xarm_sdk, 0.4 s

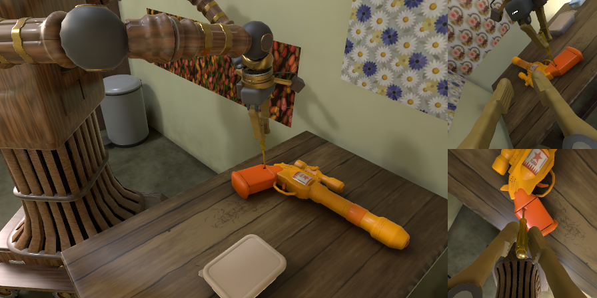R 614 -125 149, 12 1 -99, -38 -92 -6, 12. L 616 58 204, 35 -90 -24, -88 -23 -41, 28. Camera 570 -762 521, -6 83 -55, 100 6 -1
right.set_servo_cartesian([614.2, -125.2, 148.7, -176.8, -6.2, -23.0])
right.set_gripper_position(102)
left.set_servo_cartesian([616.2, 58.4, 204.3, -121.1, -61.7, -130.8])
left.set_gripper_position(238)

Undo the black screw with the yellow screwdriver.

right.set_servo_cartesian([612.8, -128.2, 148.7, -184.1, -5.5, 35.5])
right.set_gripper_position(0)
left.set_servo_cartesian([616.4, 58.2, 204.0, -121.1, -61.7, -130.9])
